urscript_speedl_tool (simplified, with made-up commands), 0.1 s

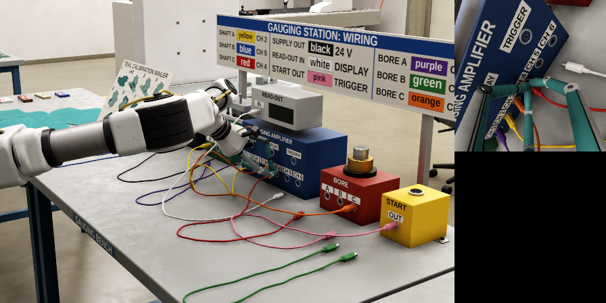R 114 548 1661, 63 66 41, -56 75 -36, 2, tips 0 -3 197, 9 -1 200, -9 1 199. Base. Camera 1447, 0 28 96, 100 1 0

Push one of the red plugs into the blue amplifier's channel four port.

speedl(in_tool([0.000, 0.000, 0.000, 0.00, 0.00, 0.00]), a=5)
rq_move(192)
set_thumb([0.000, 0.000, 0.000])
set_index([0.000, 0.000, 0.000])
set_middle([0.000, 0.000, 0.000])
set_base([0.000, 0.000, 0.00])
